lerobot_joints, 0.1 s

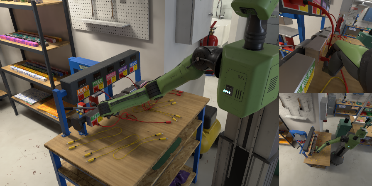R joints 11 47 55 -100 147, 273 -675 65, -5 -44 -89, -95 -27 18, 2, tips 16 35 105, 18 59 108, 7 45 63, -10 43 55. Torso joints 859. Base. Camera 840 393 855, -52 -71 -47, -79 61 -3
{"j1.pos": 10.6, "j2.pos": 46.6, "j3.pos": 55.3, "j4.pos": -100.4, "j5.pos": 146.6, "grip.pos": 2, "thumb_x.pos": 15.8, "thumb_y.pos": 34.7, "thumb_z.pos": 105.5, "index_x.pos": 18.2, "index_y.pos": 58.7, "index_z.pos": 108.0, "middle_x.pos": 6.6, "middle_y.pos": 45.1, "middle_z.pos": 62.9, "ring_x.pos": -10.1, "ring_y.pos": 42.9, "ring_z.pos": 55.5, "t1.pos": 858.9, "forward.pos": 0.0, "left.pos": 0.0, "turn_left.pos": 0.0}

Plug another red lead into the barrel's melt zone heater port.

{"j1.pos": 11.5, "j2.pos": 47.0, "j3.pos": 54.1, "j4.pos": -99.0, "j5.pos": 146.2, "grip.pos": 0, "thumb_x.pos": 20.5, "thumb_y.pos": 53.9, "thumb_z.pos": 94.1, "index_x.pos": 22.8, "index_y.pos": 38.1, "index_z.pos": 94.1, "middle_x.pos": 6.6, "middle_y.pos": 45.1, "middle_z.pos": 62.9, "ring_x.pos": -10.0, "ring_y.pos": 42.2, "ring_z.pos": 55.9, "t1.pos": 858.9, "forward.pos": 0.0, "left.pos": 0.0, "turn_left.pos": 0.0}
